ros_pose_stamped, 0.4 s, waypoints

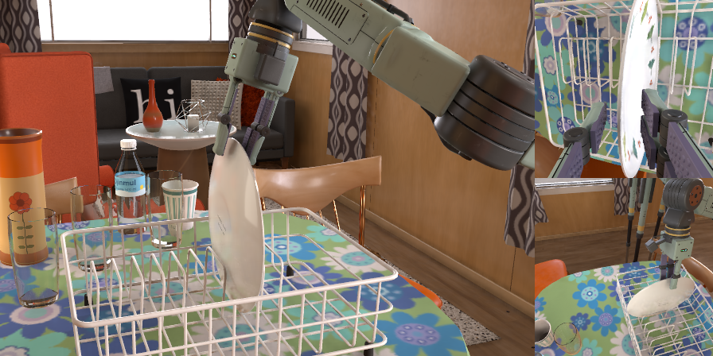R 744 -308 1022, 31 -1 -95, -95 0 -31, 32. Camera 1006 504 1200, -35 -90 -26, -93 36 1
pose: {position: {x: 0.7445, y: -0.3080, z: 1.0223}, orientation: {x: -0.698, y: 0.698, z: -0.116, w: 0.108}}
gripper: {position: 0.0320}

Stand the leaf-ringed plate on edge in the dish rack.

pose: {position: {x: 0.7415, y: -0.3068, z: 1.0331}, orientation: {x: -0.698, y: 0.698, z: -0.116, w: 0.108}}
gripper: {position: 0.0600}
